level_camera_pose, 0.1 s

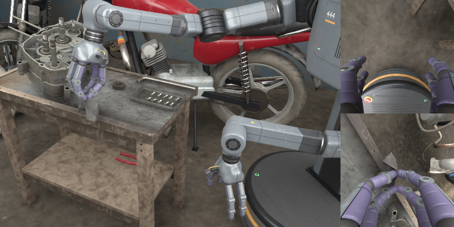R -279 498 942, -23 94 -25, -72 -34 -60, 0, tips 21 -9 177, 22 8 176, -22 5 176, -22 -7 175. L 220 872 857, 0 100 0, -33 0 94, 151, tips 22 88 176, 22 -88 176, -22 -88 176, -22 88 176. Camera 1248, 1 52 86, 100 -2 0
R430625486477594475428466440000t500500500i500500500m500500500r500500500 L555718464500600500467500594151t500500500i500500500m500500500r500500500

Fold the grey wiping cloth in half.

R429625482476592470439462431000t500525486i500467481m500468481r500532481
